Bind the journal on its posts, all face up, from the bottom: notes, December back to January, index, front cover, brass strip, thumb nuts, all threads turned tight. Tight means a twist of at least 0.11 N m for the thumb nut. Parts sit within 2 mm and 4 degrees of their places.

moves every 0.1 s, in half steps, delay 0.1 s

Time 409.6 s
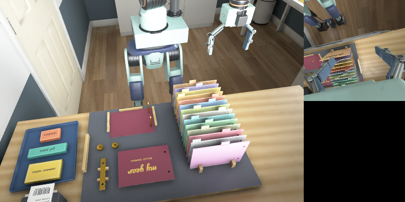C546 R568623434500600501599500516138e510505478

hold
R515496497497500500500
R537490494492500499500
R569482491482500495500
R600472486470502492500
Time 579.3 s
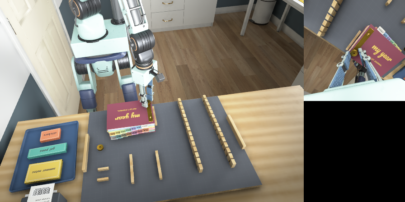C546 R485662407500600500449500414032e458519448

R500500500500402500500
R500500500500384500500
R500500500500384500500
R500500500500382500500e466502473
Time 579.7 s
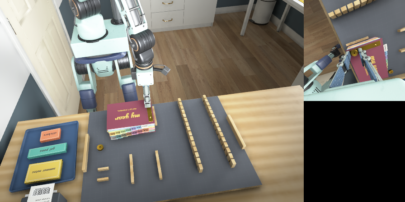C546 R485662407500600500515500401032e454519445

R500500500501382502500
R500500500501382502500
R500500500500380500500
R500500500500382500500e462506470
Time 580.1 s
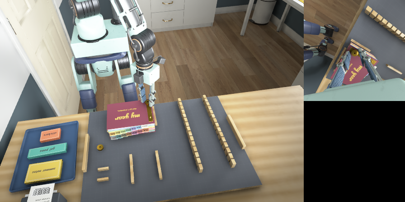C546 R485662407499600500586501450032e448520440

R500500500500384500500
R500500500501384502500
R500500500501384502500
R500500500500382500500
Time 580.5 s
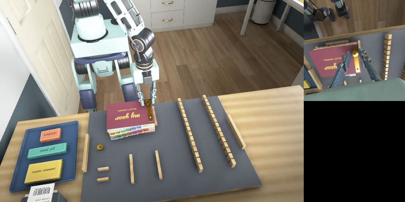C546 R485662407499600500594501535032e440521434

R500500500500382500500
R500500500501382502500
R500500500501384502500e460522467
R500500500501382502500
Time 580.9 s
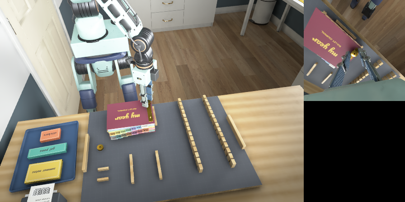C546 R485662407499600500532501595032e434524428

R500500500500382500500
R500500500500384500500
R498502501501384502500
R500502500501384502500e464532469
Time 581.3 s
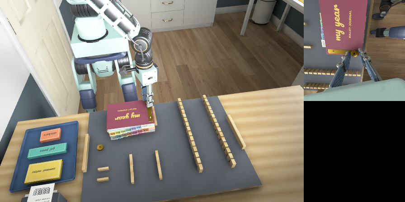C546 R485662407499600499447500585032e425529422

R502500499500382500500
R500500500500380500500
R500500500501382502500
R500500500501384502500e470536475
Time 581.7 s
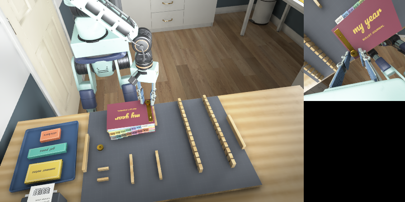C546 R485662407499600500401499514032e418536416

R500500500500380500500
R500500500500380500500
R500500500500382500500
R500500500501382502500e477536482
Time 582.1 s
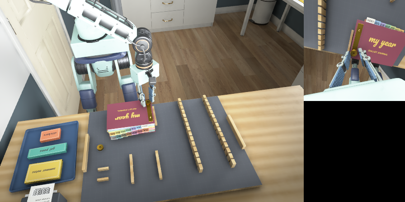C546 R485662407499600500427499432032e413543411

R498502501501388502484
R500502500500424500500
R500500500500466500500
R500500500500490500500
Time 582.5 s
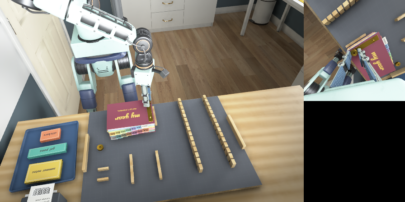C546 R485662407499600500485500401024e409549408

hold
hold
hold
R500500500500500500490
hold
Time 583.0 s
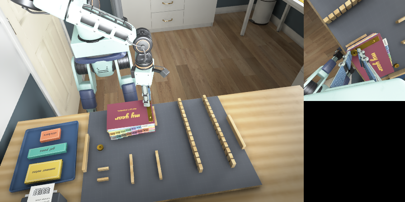C546 R485662407499600500487500401024e409549408

hold
R500500500500550500500
R500500500500598500500e512476511
R500500500500618500500
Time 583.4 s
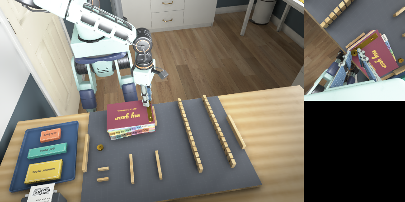C546 R485662407499600500463500407024e409548409

R499500498499618498500
R499500498499618498500e523468518
R499500498500618500500
R499500498500620500500
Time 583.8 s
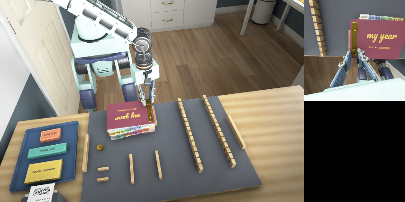C546 R485662407500600500405500469024e413541412

R498500497498618501500e528468522
R498500497498618501500
R496500498500618500500
R496500498500618500500
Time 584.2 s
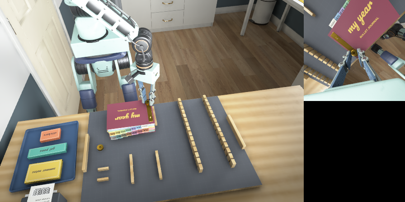C546 R485662407500600500416500554024e420535417

R496500498500618503500
R494500499500620503500e536474526
R494500499500620503500
R494500499500618500500
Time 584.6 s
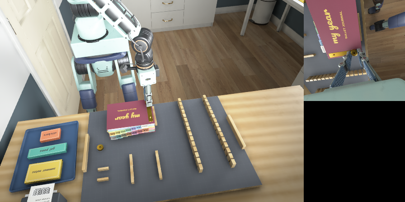C546 R486662407500600500488500599024e427529423

R493500500500620500500
R494500502501618502500
R494500502501618502500
R497500502501618502500e534486527
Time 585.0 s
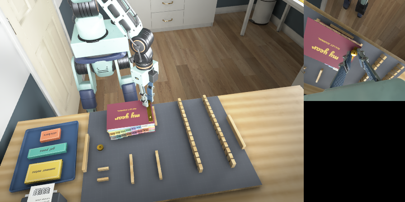C546 R485662407500600500570500572024e434524429

R497500502501618502500
R497500502500618500500
R497500502500618500500
R498500504500620500500e530492525
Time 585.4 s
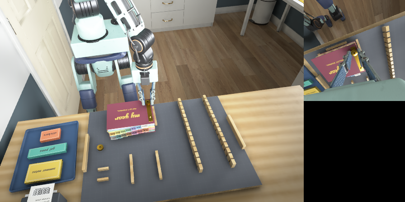C546 R485662406500600500600500492024e442521435

R500500503500618500500
R500500503500620500500
R500500503500618500500
R501500502500618500500
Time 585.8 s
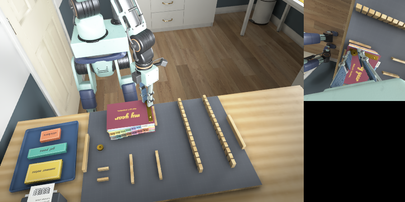C546 R485662407500600500556500417024e448520440

R501500502500616500500
R501500502500618500500e528498522
R500500500500610500510
R502500499500574500508
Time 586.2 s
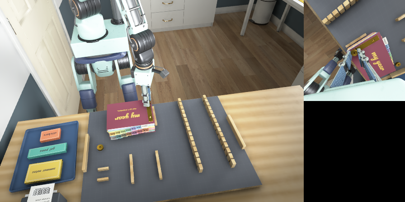C546 R485662407499600500473500404024e455519446

R502500499498534501500
R498500501498510501500
R498500501500502500500
hold
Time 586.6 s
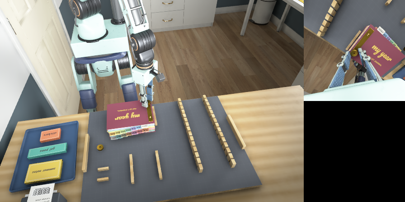C546 R485662407499600500449499414032e458519448

hold
hold
hold
R500500500500450500500
R500500500500402500500
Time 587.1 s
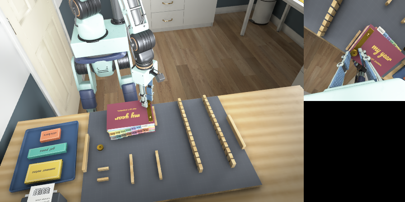C546 R485662407499600500453500412032e458519448

R499500498500384500500
R500500500500382500500
R500500500500382500500e463502472
R500500500501382502500
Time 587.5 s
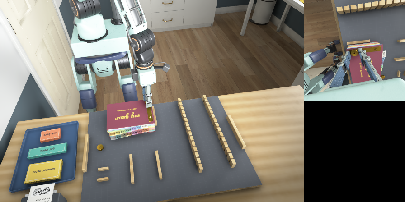C546 R485662407499600499537500407032e453519444

R500500500501382502500
R500500500501384502500
R500500500502382499500
R500500500502382499500e461510469
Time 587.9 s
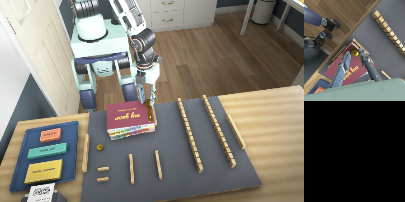C546 R485662407499600500595501470032e446520438

R500500500501382502500
R500500500501382502500
R500500500500382500500
R500500500500382500500e462516470
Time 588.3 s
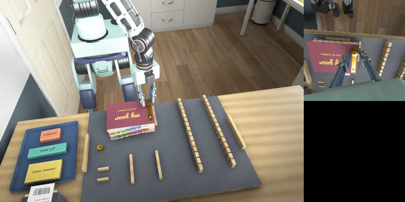C546 R485662407499600500584501555032e438522432

R500502500500382500500
R500502500500382500500
R498500501501382502500
R500500500501384502500
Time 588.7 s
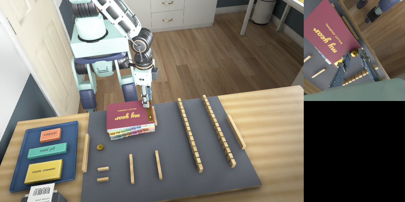C546 R485662407500600500511500599032e431526426

R502500499500382500500e461528469
R500500500500382500500
R498500501501382502500
R500502500501382502500
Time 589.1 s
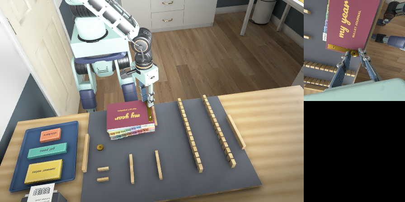C546 R485662407499600500430500572032e423532420

R502500499500382500500
R500500500500382500500e468534476
R498500501500382500500
R500502500500382500500
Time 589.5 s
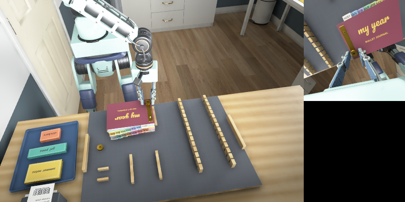C546 R485662407499600500400499491032e416538414

R500500500500382500500e476534480
R500500500501382502500
R500500500501384502500
R500500500500390500485e480532485
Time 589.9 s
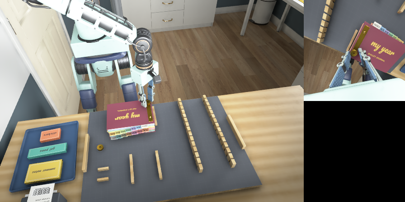C546 R485662407499600500443500418032e411545410

R500500500500424500500
R500502500500464500500
R500500500500488500500
hold
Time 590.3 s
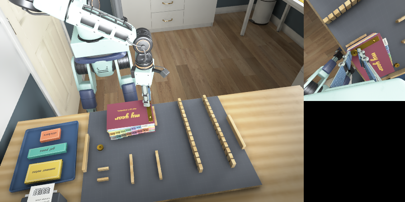C546 R485662407499600500487500401024e408550408

hold
R500500500500502500490
hold
hold
R500500500500548500500
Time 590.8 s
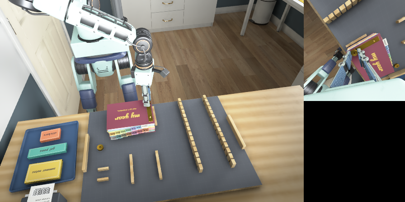C546 R485662407499600500487500401024e408550408

R500500500500598500500e515476511
R500500500500618500500
R500500497500620500500
R500500497498618501500e524468517
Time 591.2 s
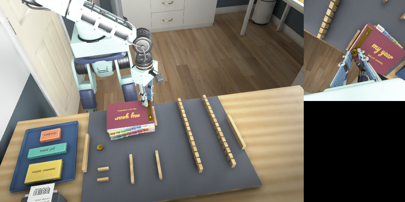C546 R485662407499600500435500424024e411546410

R500500497498618501500
R499500498497620500500
R499500498497618500500
R499500498500618500500e528470522
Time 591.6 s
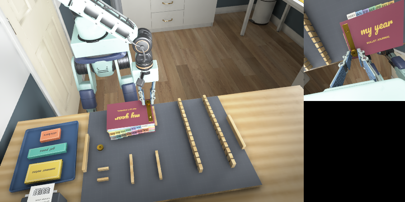C546 R485662407500600500400500502024e416538414

R497500500500618500500
R497500500500620500500
R497500500498620501500e533472526
R497500500500618500500
